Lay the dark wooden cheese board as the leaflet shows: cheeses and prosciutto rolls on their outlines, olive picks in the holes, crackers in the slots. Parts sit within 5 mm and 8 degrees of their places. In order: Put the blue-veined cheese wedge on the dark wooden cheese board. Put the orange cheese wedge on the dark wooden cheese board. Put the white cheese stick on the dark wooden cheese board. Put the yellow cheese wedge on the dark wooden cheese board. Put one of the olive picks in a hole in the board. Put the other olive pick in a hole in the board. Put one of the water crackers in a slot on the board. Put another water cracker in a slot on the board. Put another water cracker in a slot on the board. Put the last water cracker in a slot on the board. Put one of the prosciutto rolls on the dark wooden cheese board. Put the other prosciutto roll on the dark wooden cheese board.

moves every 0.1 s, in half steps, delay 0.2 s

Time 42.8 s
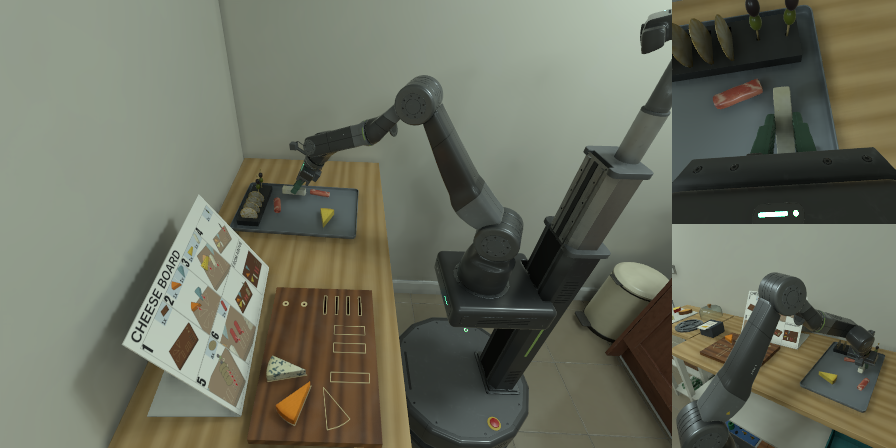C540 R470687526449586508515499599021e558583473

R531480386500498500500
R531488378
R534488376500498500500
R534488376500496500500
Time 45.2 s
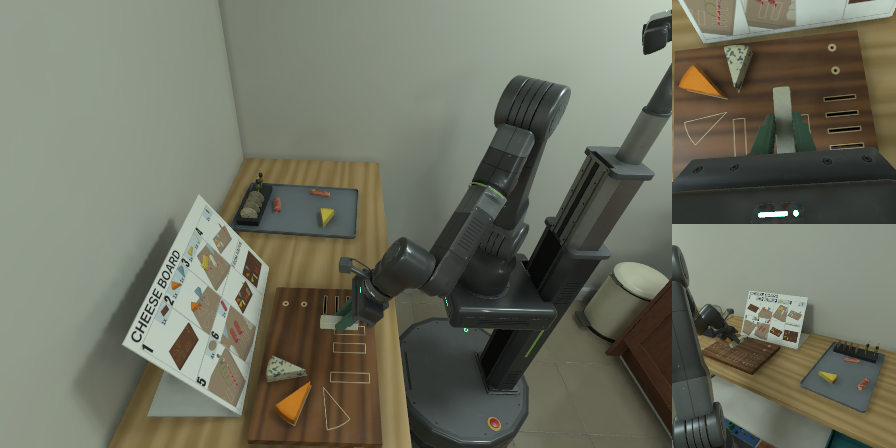C540 R509673369448585503504499600021e595564412

R519518432498498499500
R509530463
R504534487
R502522499
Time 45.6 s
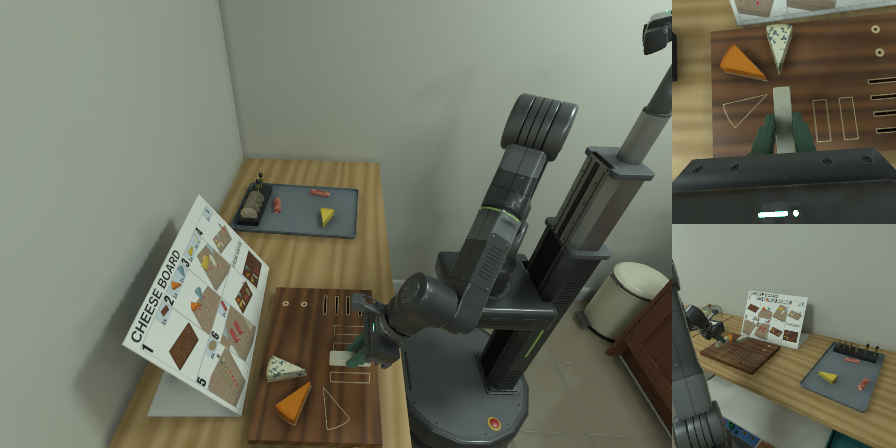C540 R514677350448586503504499600021e594569399

hold
hold
hold
hold
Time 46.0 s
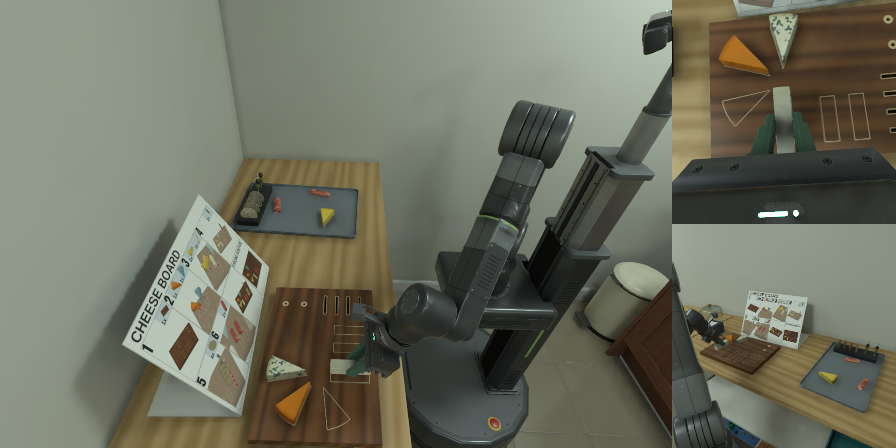C540 R514680349448586502503500600021e593570398

hold
R499498504
R498500506
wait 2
R501498502
hold
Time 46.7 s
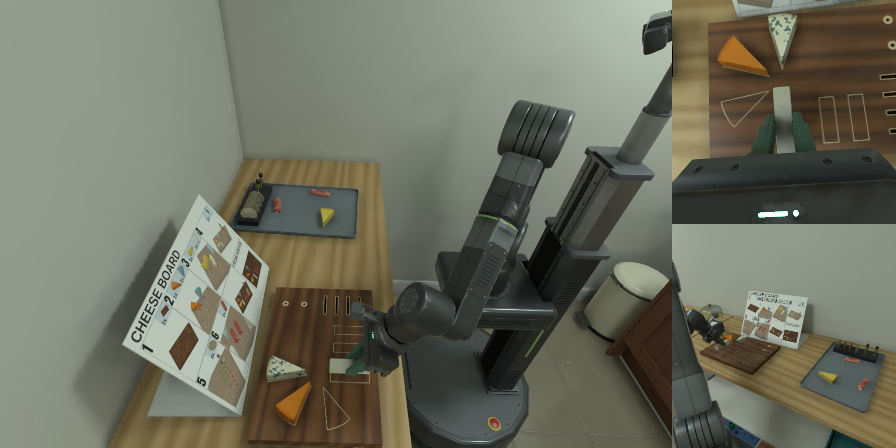C540 R514680350448586502503500600021e592570398

R501504502
R501518502
R501528502
R502528501
R502524501
R501522502
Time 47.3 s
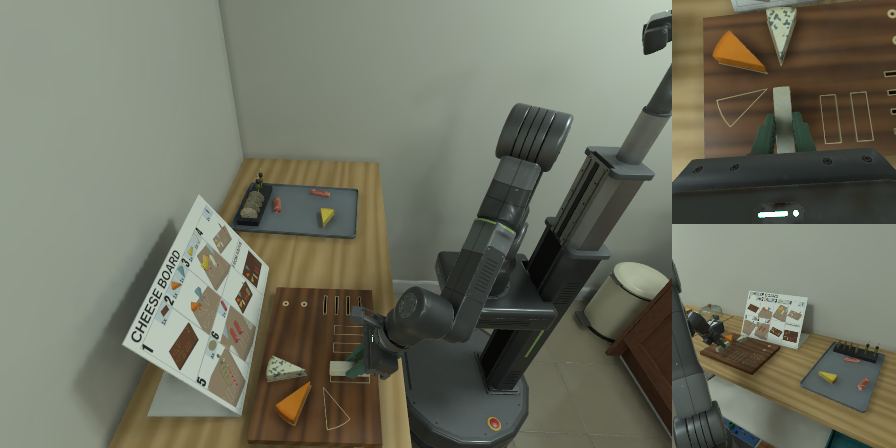C540 R514684350448586502503499600021e591571396

R501516502500500500516
R501508502
hold
hold
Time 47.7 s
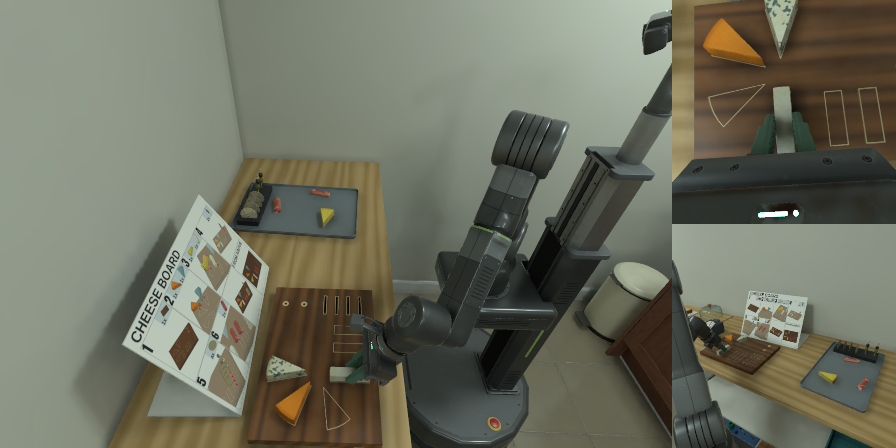C540 R514689350448586502503499600023e589573393

hold
hold
R510480501
R522458505
R530442518500506500500
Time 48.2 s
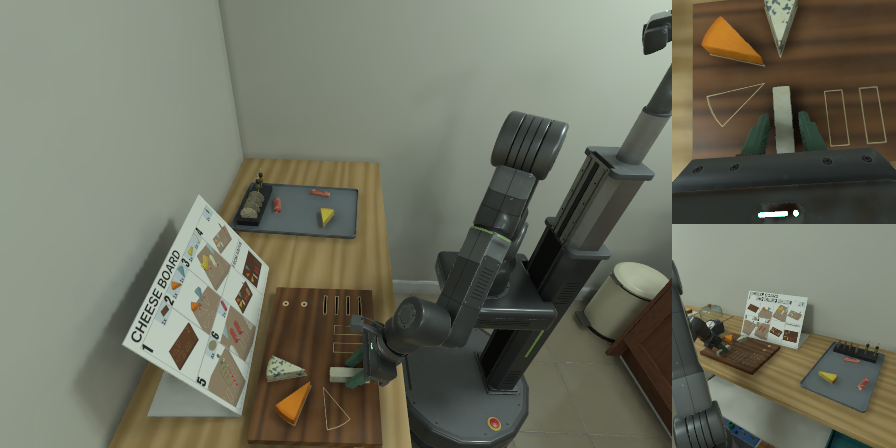C540 R515688350449586502503499600037e590572394

R528440538500514500520
R509454574500526500500
R488476607500538500500
R477490625500544500500
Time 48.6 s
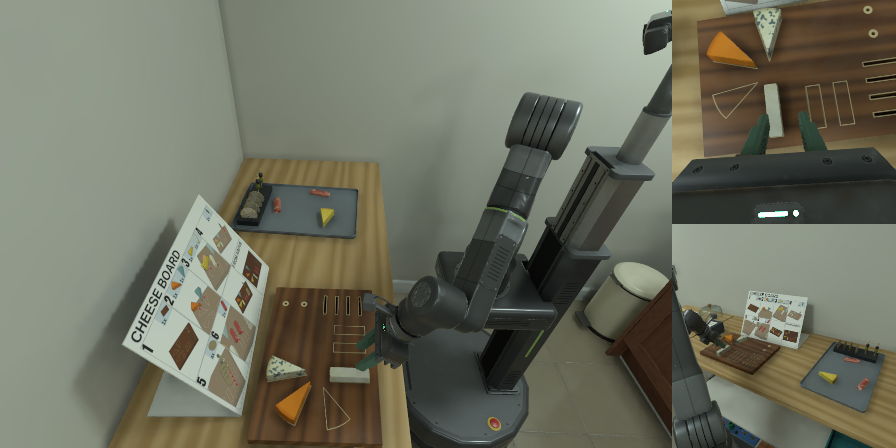C540 R520676359449586508514500599037e597566404

R475492628500546500500
R475492628500548500500
R477492629502548501500
R475492628502546501500
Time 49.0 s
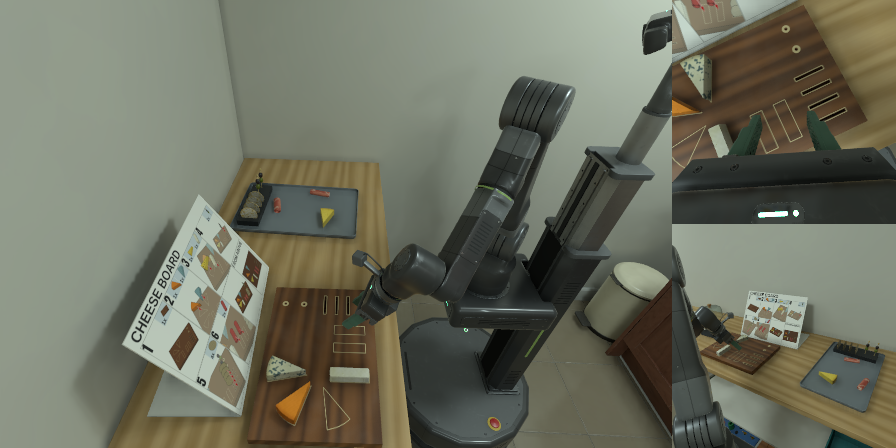C540 R515674382453586522542500591057e596564411

R476494626500546500500
R477496629500548500500
R478496627500548500500
R476498626502546501500
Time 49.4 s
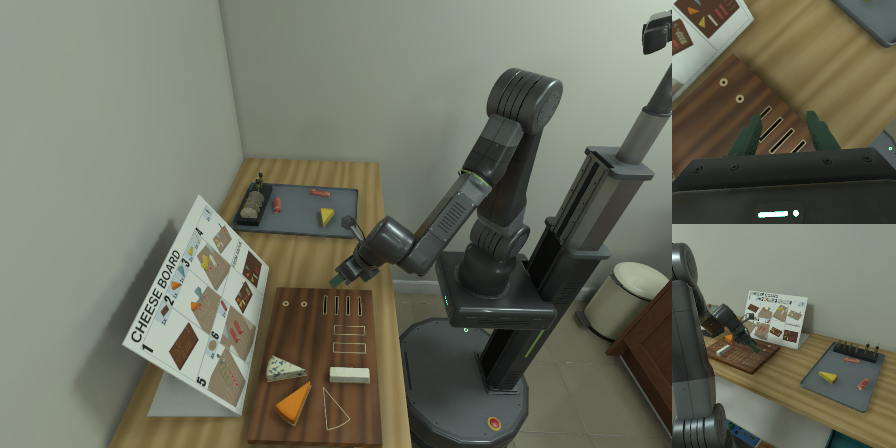C540 R509673414466586538574500567057e592563420

R476500626502546501500
R478500625500546500500
R478500625500546500500
R478500625502546501500
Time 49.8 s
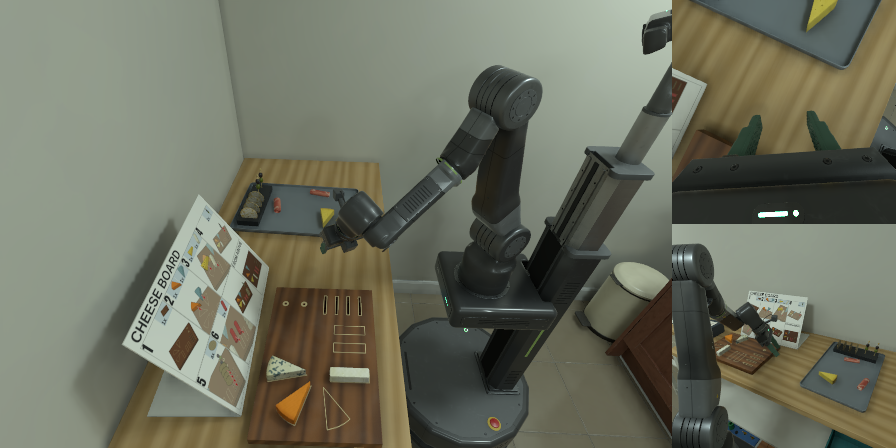C540 R505673441481586547593500537057e585564426

R479502623502546501500
R480502621502546501500
R479502615502544501500
R485512598502534501500
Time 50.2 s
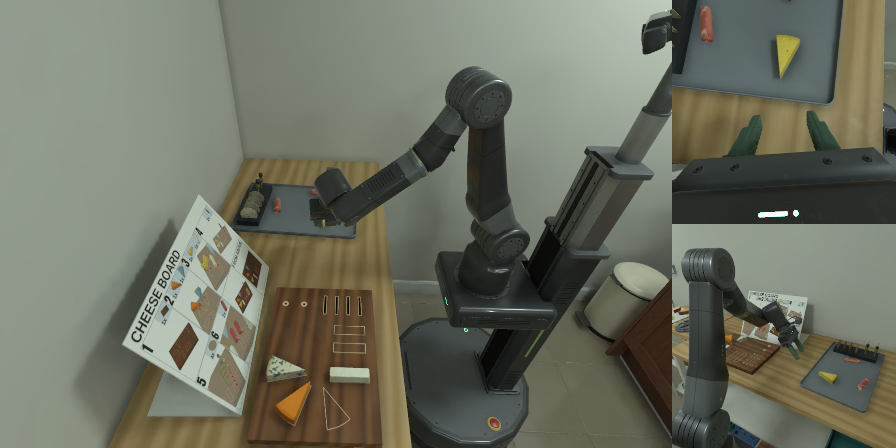C540 R501673464496586550600500508057e577566432

R491522577502524501500
R499528552
R501528532500504500500
R502518513
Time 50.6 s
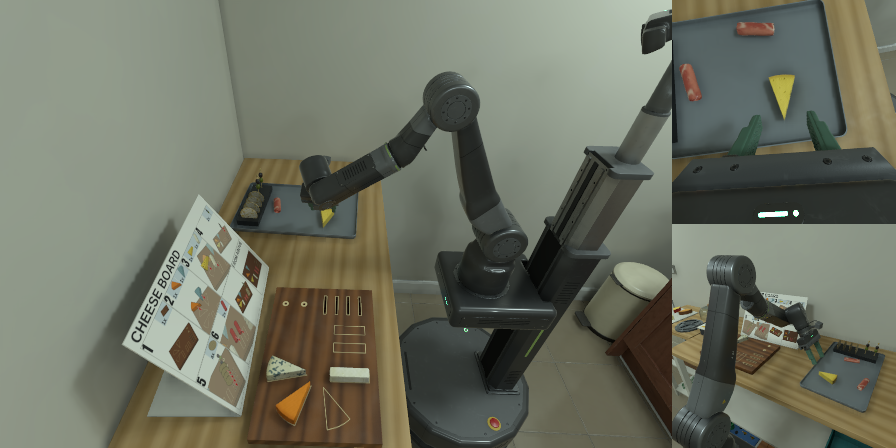C540 R498676484508586550599500484057e566572440

hold
R502500501501500502500
R502498501
hold
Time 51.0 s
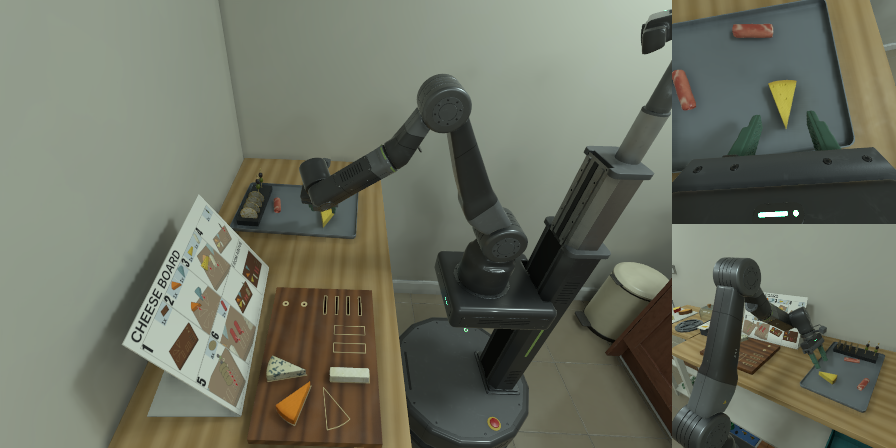C540 R498680486509586550599500484057e563573442

hold
hold
R502498499
R503498497
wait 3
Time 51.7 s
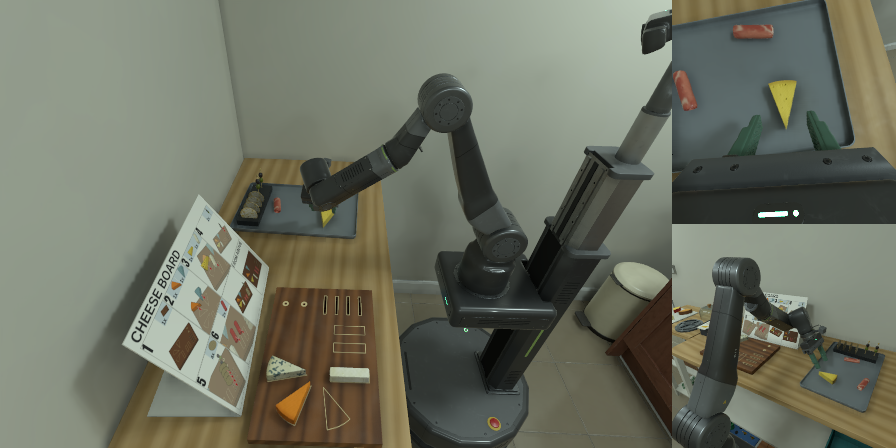C540 R498680486508586550599500484057e564573442

R502512507
R502526515
R502534520
R504534520
R506534521
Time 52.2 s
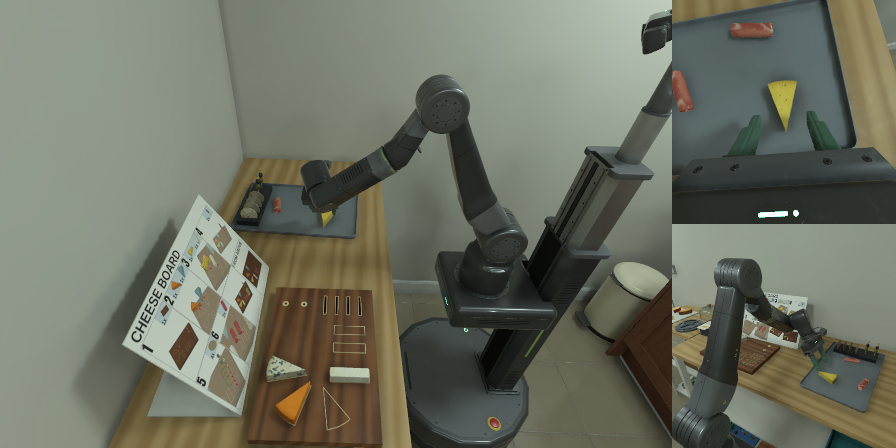C540 R498684488508586550599500483057e561575443

R506532521
R504528516
R504524514
R504512507
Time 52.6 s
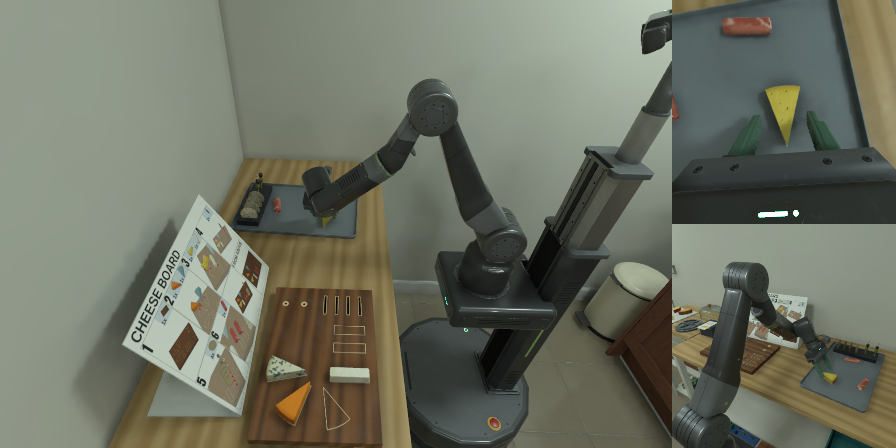C540 R499691492508586550599500483057e558577445

hold
hold
R501500498500498500472
hold
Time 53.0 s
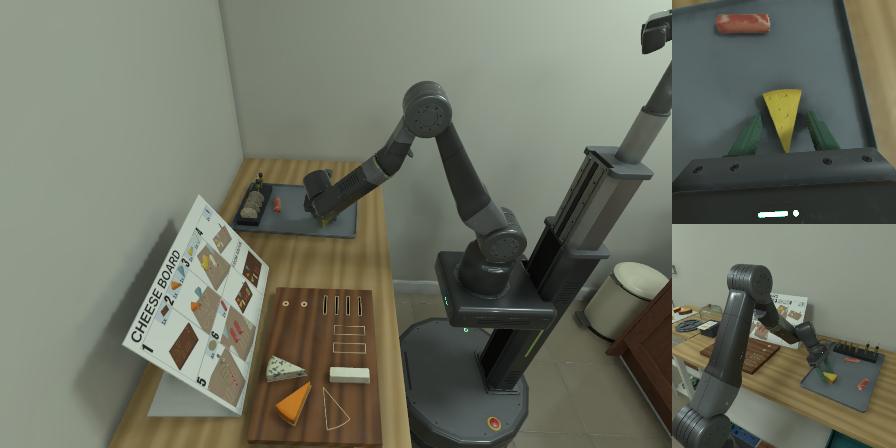C540 R499694494508586550599500483057e556579446

hold
R502498501
hold
hold
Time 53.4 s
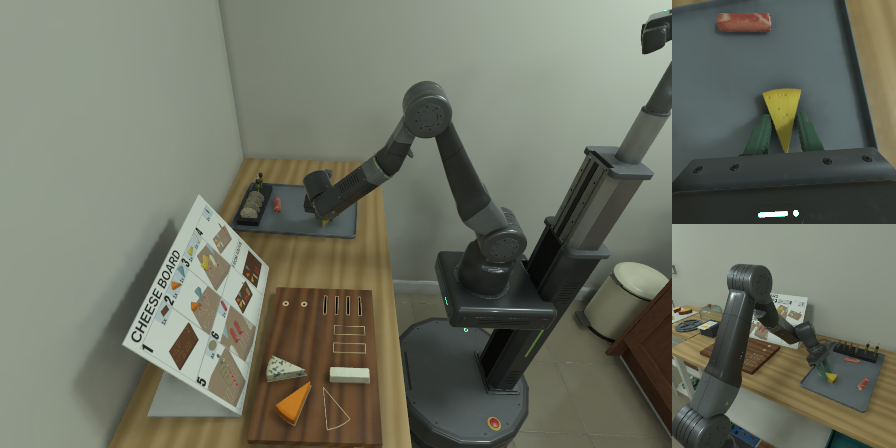C540 R499694494508586550599500484033e556579446

R502498499500500500496
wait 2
R501476498
R498452493500494500500
R498446472500480500500
R499452448500464500500
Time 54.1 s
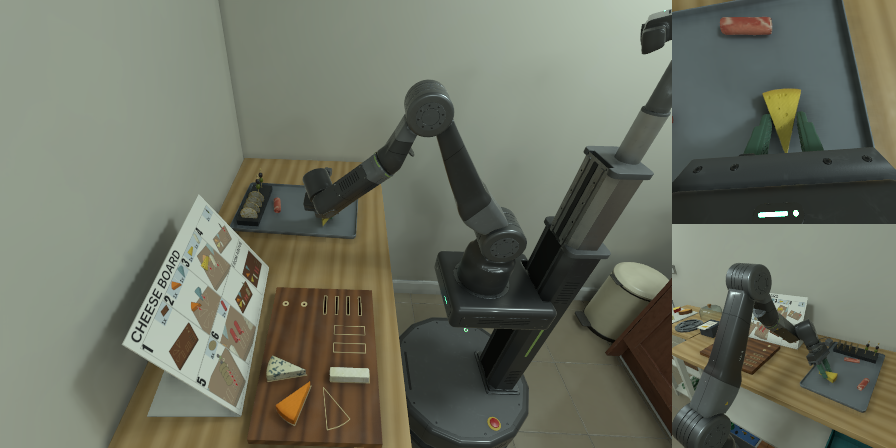C540 R499689494507586550599500486032e559576446

R499468429500452500500
R498484418500444500500
R497490413500442500500
R497490413500442500500
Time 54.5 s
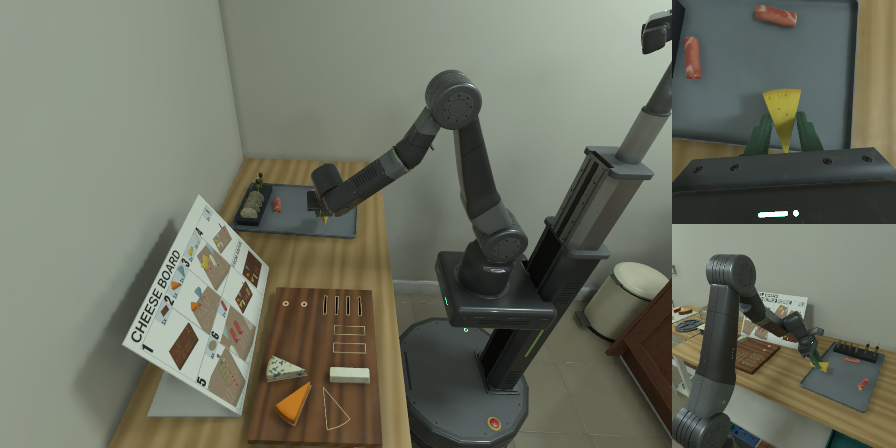C540 R498682479490586550598500521032e570570439

R498490411500440500500
R498490411500440500500
R500490412498442499500
R500492410498442499500
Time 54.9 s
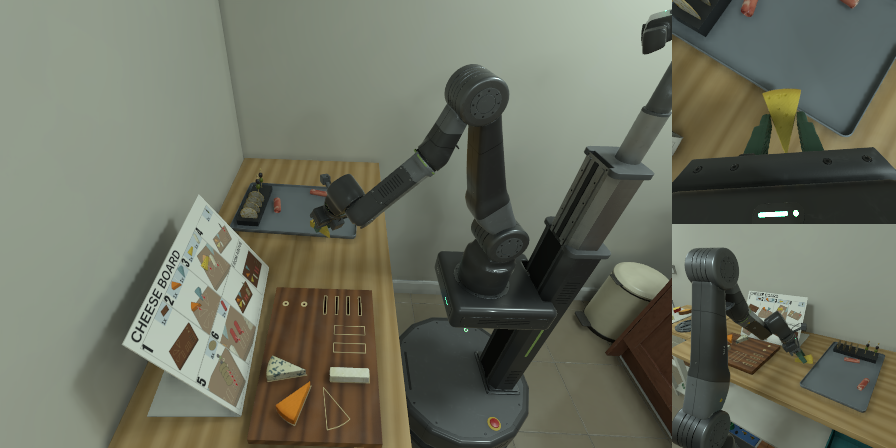C540 R497680462471586543582499557032e577566435

R498492410498442501500
R500490410498442501500
R501492408500440500500
R501492408500440500500
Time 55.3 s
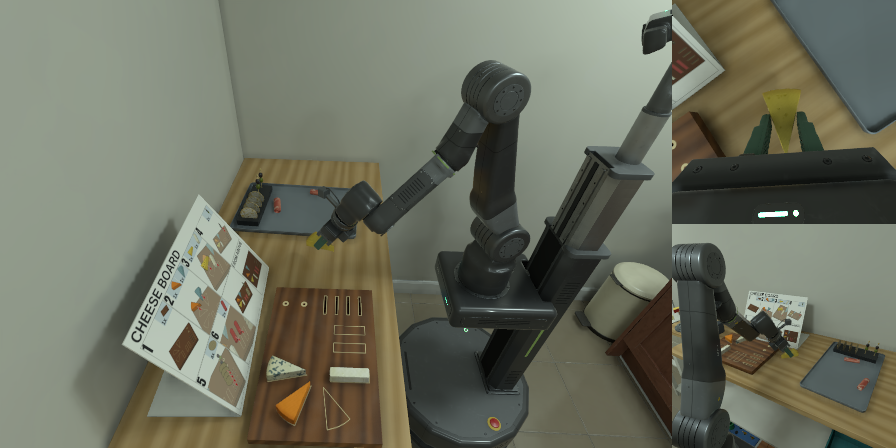C540 R497679442456586526550500587032e585563432

R503492409498442499500
R503492409498442499500
R503492409500442500500
R505492409500442500500
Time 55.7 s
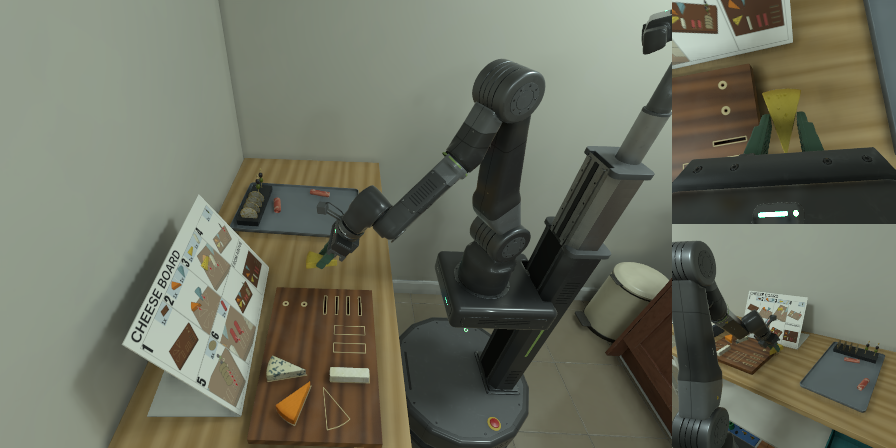C540 R497677419449586501502499600032e590562428

R507492408498440499500
R507494408498440499500
R507494408501440498500
R507494408501440498500
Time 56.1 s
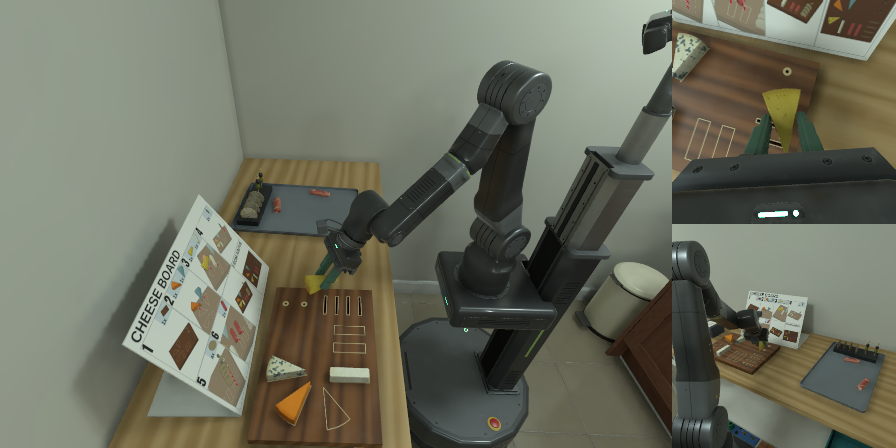C540 R498676402453586482463499593032e591562426

R509494409498442499500
R510494411498442499500
R510494411498440499500
R510494411499440498500
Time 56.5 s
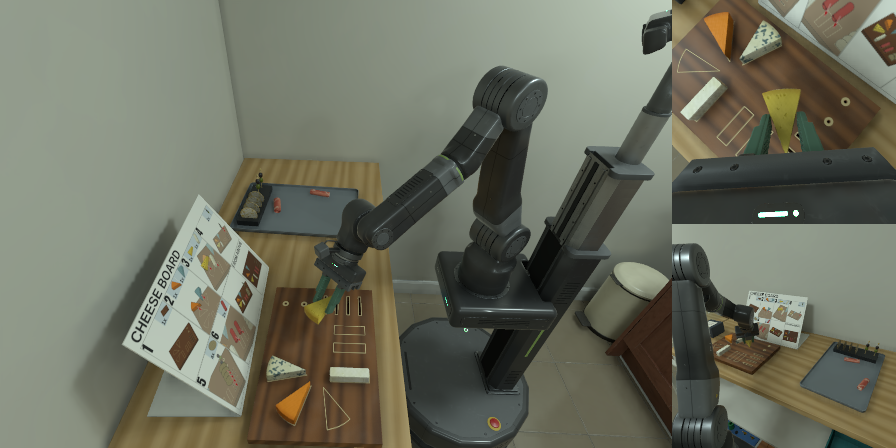C540 R499675381465586464427499568032e588563423

R512494414501440498500
R511496416500440500500
R511496416498440499500
R511494416498442499500
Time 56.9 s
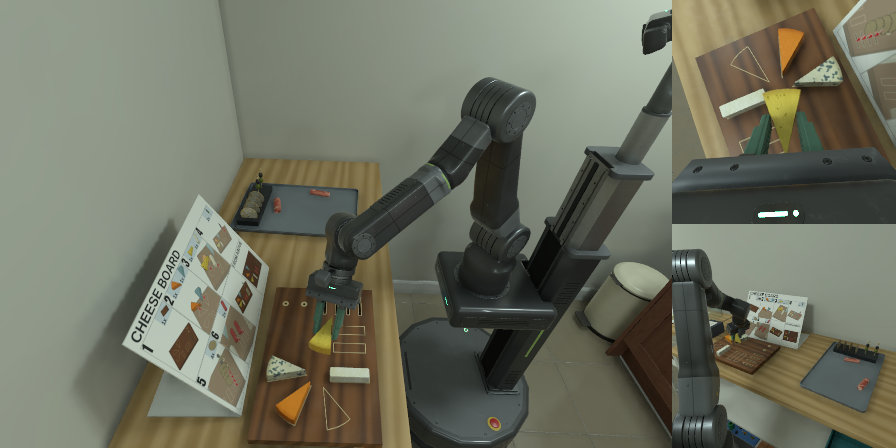C540 R502674359488587452403499523032e580568415

R513494418500442500500
R513496422500442500500
R510508432498450499500
R508520446498462499500
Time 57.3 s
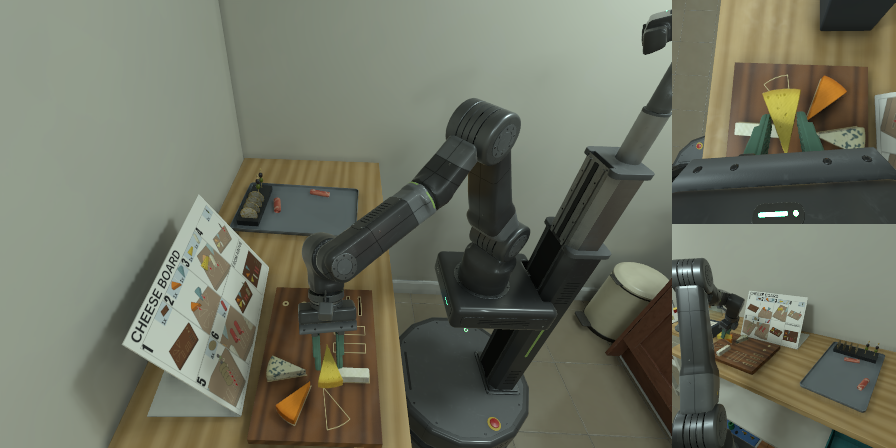C540 R504673341510587451402500479032e571576405

R507528471498478499500
R505530491500490500500
R502520501
hold
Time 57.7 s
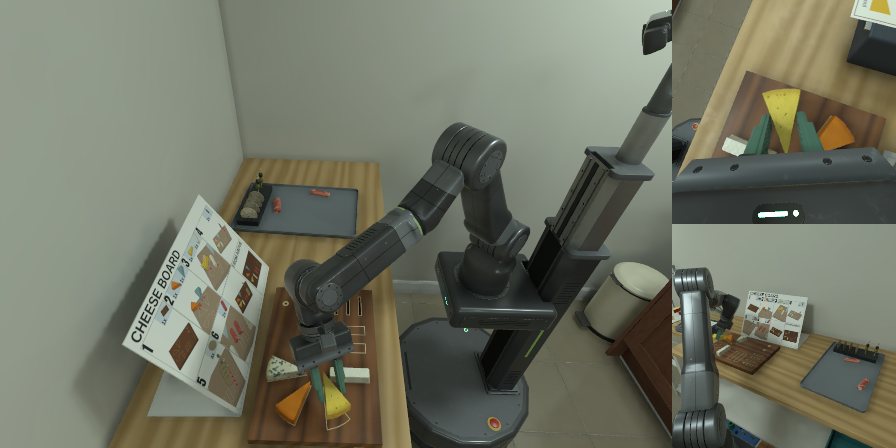C540 R505679333520586454408500460032e566582398

hold
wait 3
R503498505
hold
hold
